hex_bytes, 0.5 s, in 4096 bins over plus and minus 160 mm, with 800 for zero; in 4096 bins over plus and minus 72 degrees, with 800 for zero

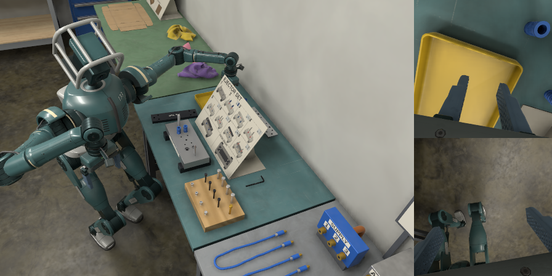R -314 893 752, 0 100 0, -61 0 -79, 110. L 169 1071 1519, 0 100 -1, 48 -1 -88, 38. Base. Camera 1140, 3 68 73, 100 -5 0

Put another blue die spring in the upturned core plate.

800800800800800800000BCDA947D8808806625A6D800800800
